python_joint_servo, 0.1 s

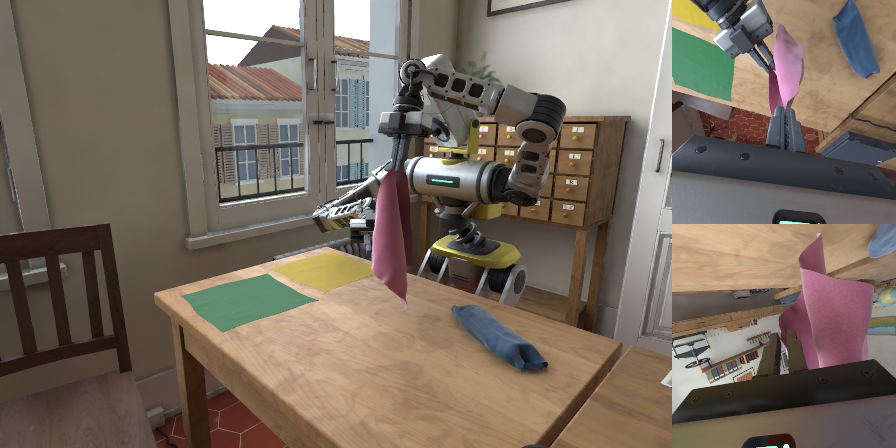R joints 55 29 -66 118 18 -47 45, 485 61 900, 67 69 -27, -72 70 -1, 11. L joints 130 26 -93 84 111 -101 65, 453 102 1105, 27 2 -96, -9 100 0, 2. Torso joints 275. Base. Camera 1203 718 1210, -65 -72 -24, -74 67 -1
right.servo_j([0.953, 0.506, -1.155, 2.065, 0.323, -0.815, 0.785])
right.gripper.move(0.011)
left.servo_j([2.276, 0.446, -1.615, 1.468, 1.939, -1.771, 1.136])
left.gripper.move(0.002)
torso.move(0.275)
base.move(0.000, 0.000, 0.000)

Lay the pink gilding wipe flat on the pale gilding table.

right.gripper.move(0.000)
left.gripper.move(0.006)
